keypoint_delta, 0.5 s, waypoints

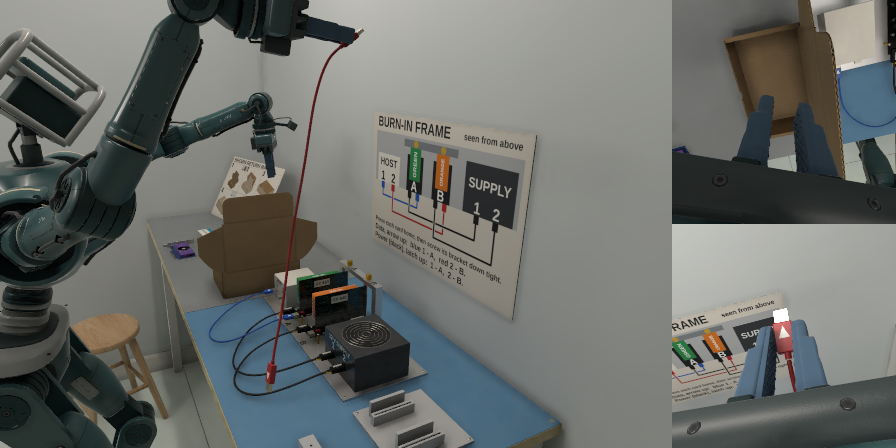R 9 -47 739, 91 18 36, 37 0 -93, 15. L -197 301 1435, 11 99 0, 0 0 -100, 19. Base. Camera 669, 0 31 95, 100 0 0

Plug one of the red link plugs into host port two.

R501500502505500485495500512 L501501501499500500499500500 B501501501
